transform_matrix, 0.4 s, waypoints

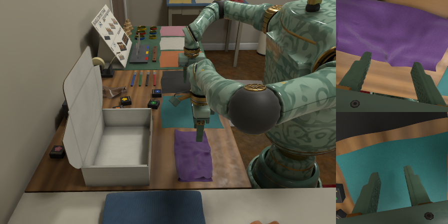R 414 -257 102, 0 0 -100, -100 1 0, 36. L 419 113 103, 0 0 -100, -1 -100 0, 60. Base. Camera 527 785 648, -1 -82 -57, -100 1 0
right matrix: -0.013 -1.000 0.001 0.414 -1.000 0.013 -0.002 -0.257 0.002 -0.001 -1.000 0.102; gripper: 0.036
left matrix: 1.000 -0.010 -0.002 0.419 -0.010 -1.000 0.004 0.113 -0.002 -0.004 -1.000 0.103; gripper: 0.060
base: 0.000 0.000 0.000

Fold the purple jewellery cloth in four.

left matrix: 1.000 0.011 -0.009 0.442 0.011 -1.000 0.006 0.113 -0.009 -0.006 -1.000 0.015
